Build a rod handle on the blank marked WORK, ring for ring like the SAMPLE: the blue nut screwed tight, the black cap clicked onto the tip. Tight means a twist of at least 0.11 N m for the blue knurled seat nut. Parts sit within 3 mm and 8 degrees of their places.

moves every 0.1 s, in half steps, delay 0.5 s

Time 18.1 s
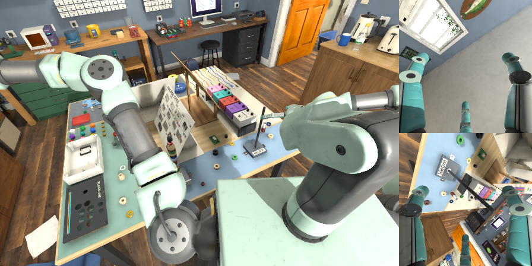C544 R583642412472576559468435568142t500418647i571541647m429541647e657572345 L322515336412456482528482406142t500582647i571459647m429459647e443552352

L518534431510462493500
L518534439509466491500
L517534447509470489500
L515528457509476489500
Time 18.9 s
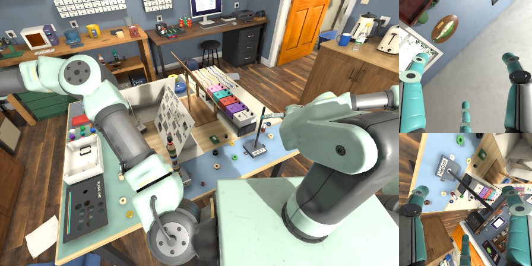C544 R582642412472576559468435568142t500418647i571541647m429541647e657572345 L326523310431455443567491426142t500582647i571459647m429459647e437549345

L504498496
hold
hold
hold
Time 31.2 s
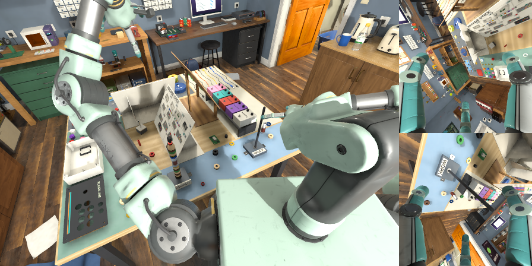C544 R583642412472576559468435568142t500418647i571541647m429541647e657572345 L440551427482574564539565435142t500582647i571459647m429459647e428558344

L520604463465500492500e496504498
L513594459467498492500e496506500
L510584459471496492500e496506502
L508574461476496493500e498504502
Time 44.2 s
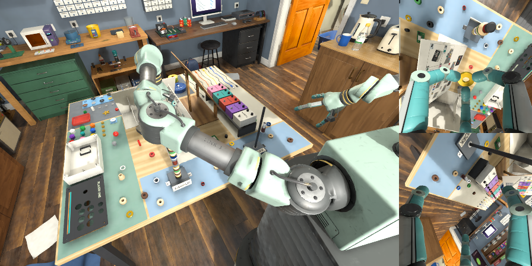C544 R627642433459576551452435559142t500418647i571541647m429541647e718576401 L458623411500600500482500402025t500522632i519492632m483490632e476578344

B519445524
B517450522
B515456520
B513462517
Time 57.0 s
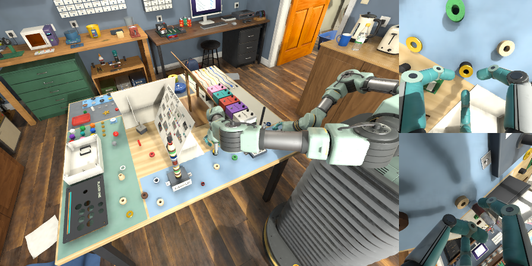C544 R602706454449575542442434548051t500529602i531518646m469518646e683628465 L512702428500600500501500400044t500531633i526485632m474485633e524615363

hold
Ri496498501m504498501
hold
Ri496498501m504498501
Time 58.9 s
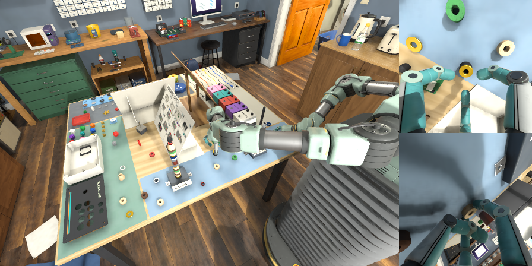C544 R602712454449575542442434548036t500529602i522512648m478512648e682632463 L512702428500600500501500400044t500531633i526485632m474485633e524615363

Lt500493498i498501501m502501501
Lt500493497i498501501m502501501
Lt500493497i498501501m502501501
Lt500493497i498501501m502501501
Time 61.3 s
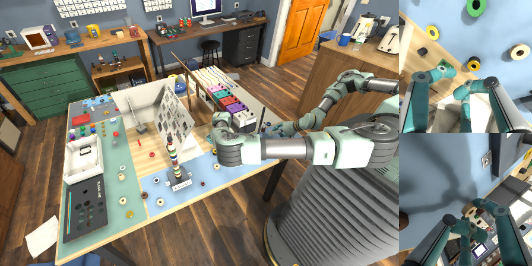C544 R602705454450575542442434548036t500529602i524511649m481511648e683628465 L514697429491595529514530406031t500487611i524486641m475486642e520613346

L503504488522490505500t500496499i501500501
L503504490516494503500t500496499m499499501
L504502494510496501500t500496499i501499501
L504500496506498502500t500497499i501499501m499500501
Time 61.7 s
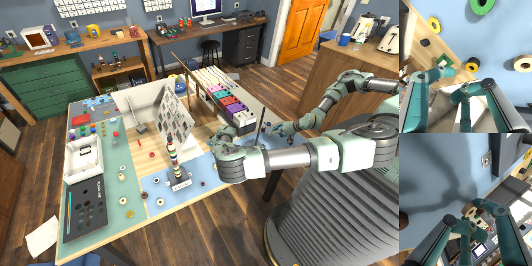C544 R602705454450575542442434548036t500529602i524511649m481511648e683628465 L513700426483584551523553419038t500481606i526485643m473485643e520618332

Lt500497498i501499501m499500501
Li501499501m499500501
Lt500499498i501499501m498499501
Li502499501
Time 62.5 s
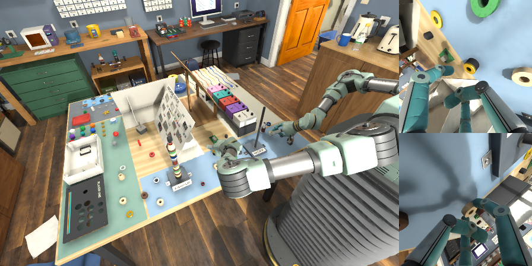C544 R602705455450575542442434548036t500529602i524511649m481511648e683628465 L514701424477576561526565429047t500472603i529483645m471483645e521621327

hold
L502516500
L502534500502498500500t500500499
L504550500
L504548500
L504540500500500500500
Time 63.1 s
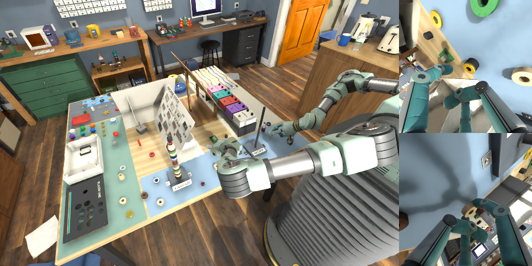C544 R602705454450575542442434548036t500529602i524511649m481511648e683628465 L514701424477576561526565429050t500472603i531482647m469482646e521621327

L502528500t500500501
hold
L502504498
hold
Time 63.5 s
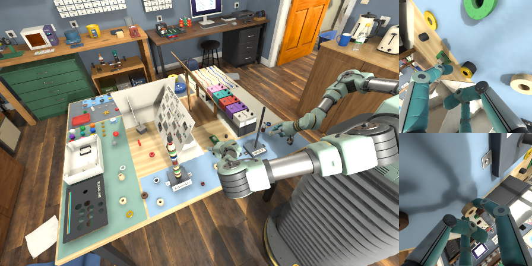C544 R602705454450575542442434548036t500529602i524511649m481511648e683628465 L514706424477575562526566430050t500472602i531482647m469482646e522624328

hold
hold
Li495503501m505503501
Li496502501m504502501
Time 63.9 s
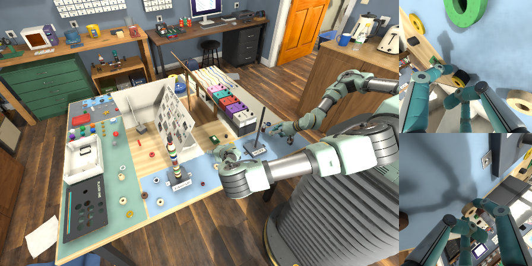C544 R602705454450575542442434548036t500529602i524511649m481511648e683628465 L513712424477575562527566430050t500472603i531482647m469482646e523628329

Li496502501m504502501
Li495503501m504503501
Lt500500499i495503500m505503500
Li494504500m506503500
Li493504499m506503499
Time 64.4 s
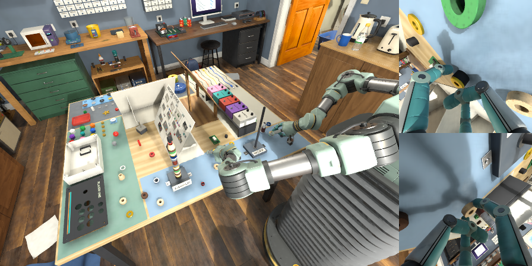C544 R602705454450575542442434548036t500529602i524511649m481511648e683628465 L513712424477575562527566430049t500472603i530483647m470482647e523628329

Li493504498m506503499
Li492504497m507504498
Lm507503498
Li493502498
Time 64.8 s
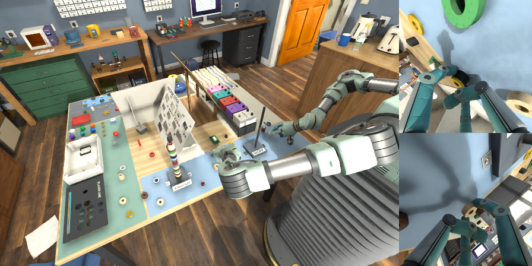C544 R602705455450575542442434548036t500529602i524511649m481511648e683628465 L514712424477575562527566430041t500472603i524486648m475486648e523628329

hold
hold
hold
hold
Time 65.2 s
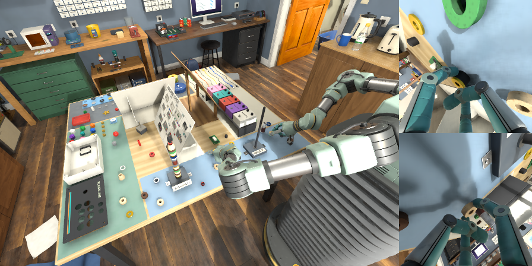C544 R602705455450575542442434548036t500529602i524511649m481511648e683628465 L514712424477575562527566430036t500472602i522489648m477488648e523628329

Le506516496
Le511530487
Le515538483
Le517540483
Le519540483
Le521542485
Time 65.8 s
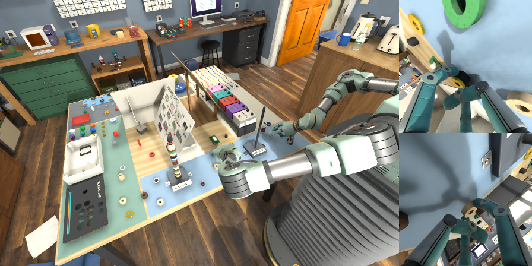C544 R602705455450575542442434548036t500529602i524511649m481511648e683628465 L513712424477575562527566430036t500472602i522489648m478488648e523628329

Le523544483
L504498500e523546487
Le527548486
Le529550488
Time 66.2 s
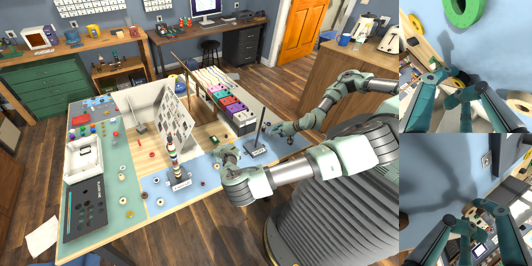C544 R602705454450575542442434548036t500529602i524511649m481511648e683628465 L514712424477575562527566430036t500472602i521489648m478488648e525633326

Le533554490
Le538558492
Le542560493
Le548564497
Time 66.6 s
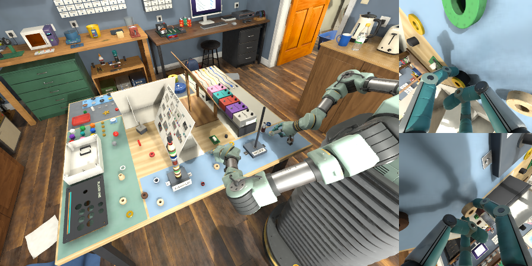C544 R602705454450575542442434548036t500529602i524511649m481511648e683628465 L514712424477575562527566430036t500472602i521489648m477488648e530641322

Le552566503
Le557568507
Le561568512
Le565570520
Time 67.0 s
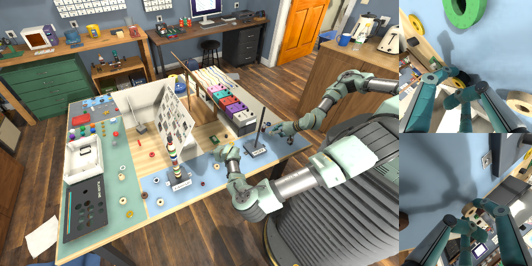C544 R602705454450575542442434548036t500529602i524511649m481511648e683628465 L514712424477575562527566430036t500472602i521489648m477488648e534648320

Le570568528
Le570566534
Le556548531
hold
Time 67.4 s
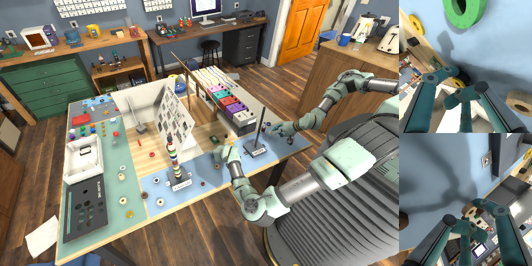C544 R602705455450575542442434548036t500529602i524511649m481511648e683628465 L514712424477575562527566430036t500472602i521489648m477488648e543659319

hold
hold
hold
hold
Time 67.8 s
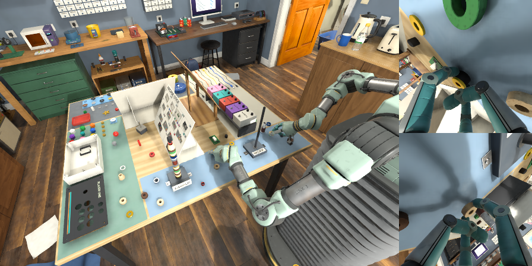C544 R602705454450575542442434548036t500529602i524511649m481511648e683628465 L514712424477575562527566430036t500472602i521489648m477488648e557672324

L504478500
L508456500500502500500
L516428497500506500500
L528412492500510500500e469476488
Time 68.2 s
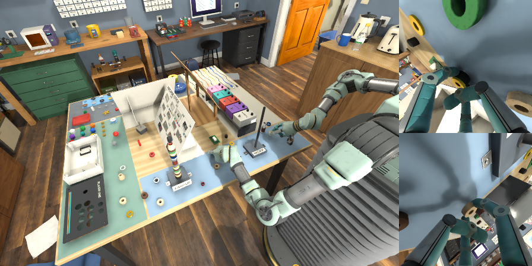C544 R602705454450575542442434548036t500529602i524511649m481511648e683628465 L514712424477575562527566430036t500472602i521489648m477488648e558673324

L545398487500516500500e465470480
L561390484500522500500e458462477
L569382484500526500500e450450477
L573380483500526500500
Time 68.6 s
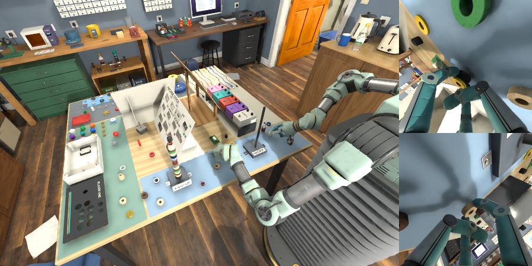C544 R602705455450575542442434548036t500529602i524511649m481511648e683628465 L515707424478575562526566429035t500472602i521490648m477489648e556672323

L573380483500526500500
R502498498 L575382483500526500500
L575382483500526500500e436422498
L575382483500526500500e438418506
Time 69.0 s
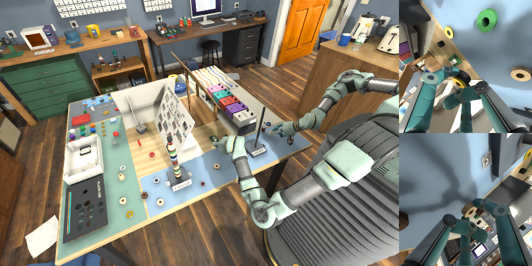C544 R602705454450575542442434548036t500529602i524511649m481511648e683628465 L522692422483575564519566427035t500472602i521490648m477489648e552668320

L573380483500528498500e439412512
L573380483500528498500e441406518
L573380483500528498500e445404523
L575382485500526500500e452408535
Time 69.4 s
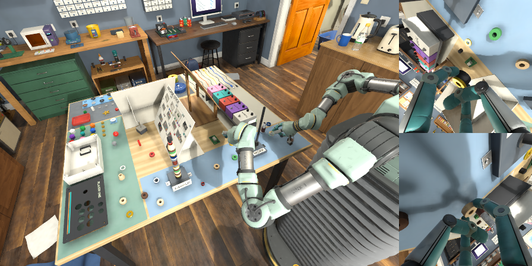C544 R602705454450575542442434548036t500529602i524511649m481511648e683628465 L534672419492575565508566425035t500472602i521490648m477489648e542657317

L578388499500528500500e460420561
L579398517500530500500e467440586
L573422542500530498500e481468611
L564446556500526498500
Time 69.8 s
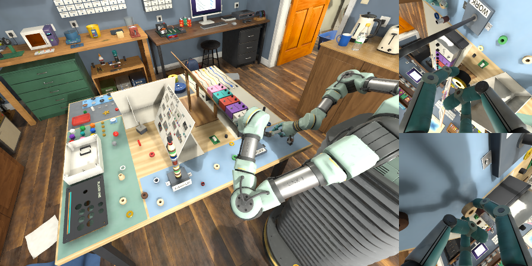C544 R602705454450575542442434548036t500529602i524511649m481511648e683628465 L548649417504575566495566425035t500472602i521490648m477489648e529638318

L548472555500520498500
L533490544
L520498529502508500500
L513502515
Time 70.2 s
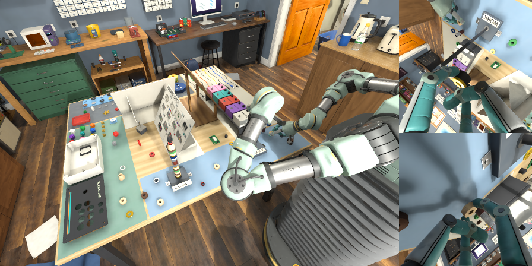C544 R602705454450575542442434548036t500529602i524511649m481511648e683628465 L560634417513575564484566426035t500472602i521490648m477489648e524627326

L508502507
L504504504
L504504502
L504504500
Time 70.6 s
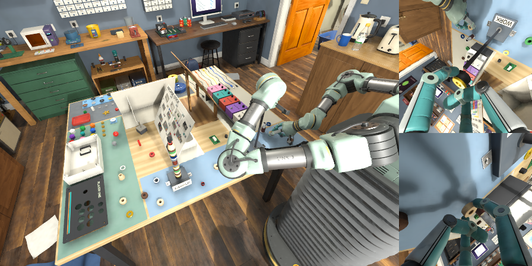C544 R602705455450575542442434548036t500529602i524511649m481511648e683628465 L568630427521576562476566428035t500472602i521490648m477489648e523626344

L504502500
L502502498
L502502498
L502502498
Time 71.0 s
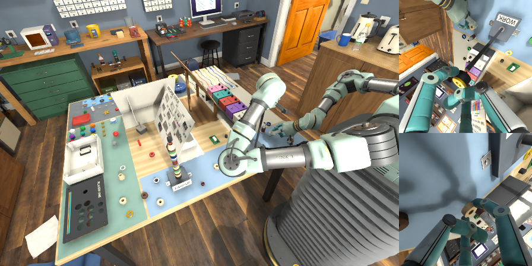C544 R602705454450575542442434548036t500529602i524511649m481511648e683628465 L568630428522575562475566429035t500472602i521490648m477489648e523627346

L504502500
hold
hold
hold
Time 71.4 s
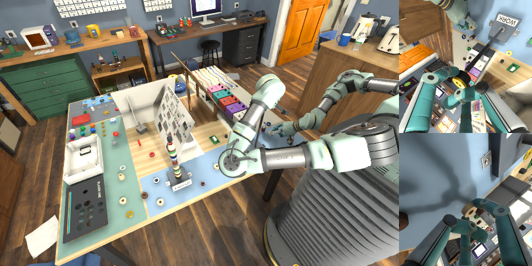C544 R602705454450575542442434548036t500529602i524511649m481511648e683628465 L568632428522575562475566429035t500472602i521490648m477489648e524629345

hold
L506504502498502500500
L510512503
L510520503
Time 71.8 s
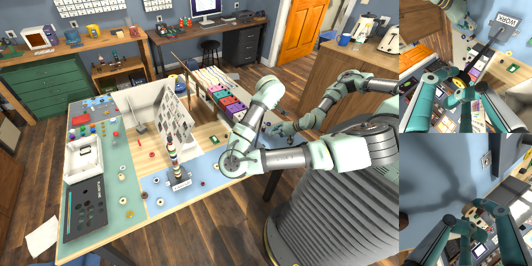C544 R602705454450575542442434548036t500529602i524511649m481511648e683628465 L568632428522575562475566429035t500472602i521490648m477489648e524629345

L506522502e512528503
L504522500
L504522498
L504522498500500502500
L504522500
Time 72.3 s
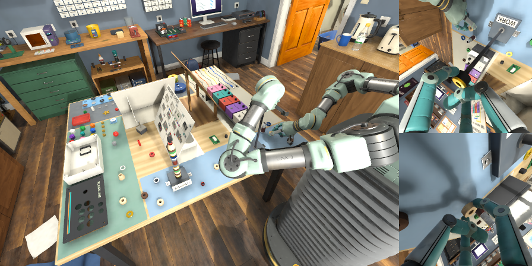C544 R602705454450575542442434548036t500529602i524511649m481511648e683628465 L569634429523576561475565429035t500472602i521490648m477489648e524630346

L504524500
L502528500
L502540498
L502556498e525552482
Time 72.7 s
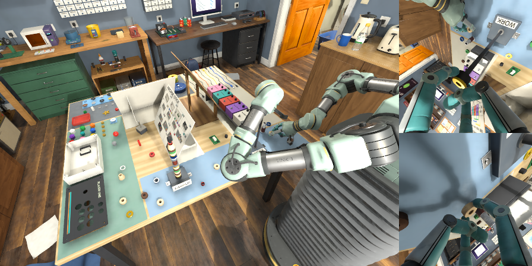C544 R602705454450575542442434548036t500529602i524511649m481511648e683628465 L569638429522576561475565429035t500472602i521490648m477489648e526634345

L504578498e536570474
L504594498e548582469
L502608498e556586462
L502614498t500500501e564588460
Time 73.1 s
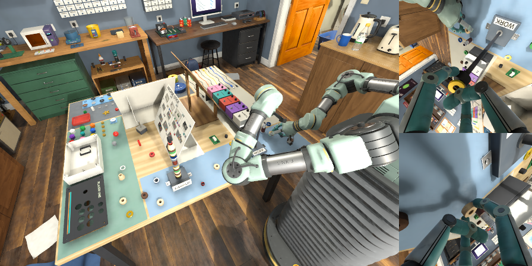C544 R602705454450575542442434548036t500529602i524511649m481511648e683628465 L569644429522576561474565429035t500472602i521490648m477489648e528639343

L502616498e568584460
L502616498e572578461
L502616498e572570463
L502616498e572564467
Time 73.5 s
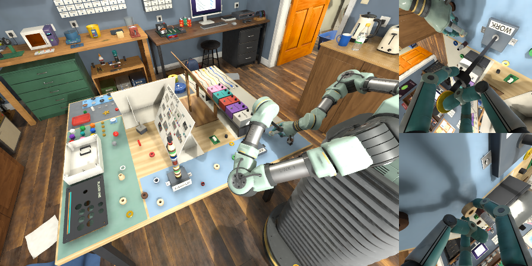C544 R602705454450575542442434548036t500529602i524511649m481511648e683628465 L569659429522576561474565429035t500472602i521490648m477489648e535651337

L502610498e568554472
L502602498e561546478
L504584498e549534485
L504568498e539526490
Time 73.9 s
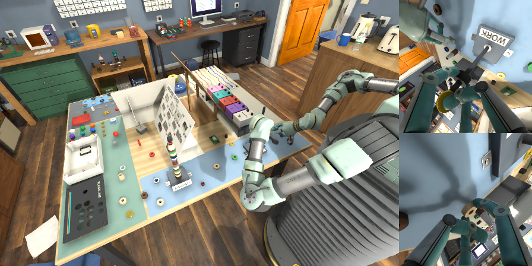C544 R602705454450575542442434548036t500529602i524511649m481511648e683628465 L569680429522576561474565429035t500472602i521490648m477489648e547665330

L502548498e528518496
L502534498
L502518498
hold
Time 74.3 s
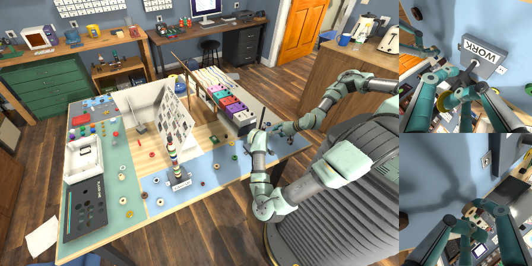C544 R602705454450575542442434548036t500529602i524511649m481511648e683628465 L569697429522576561474565429035t500472603i521490648m477489648e555672326

hold
hold
Li505497500m495497500
Li504498499m496498499
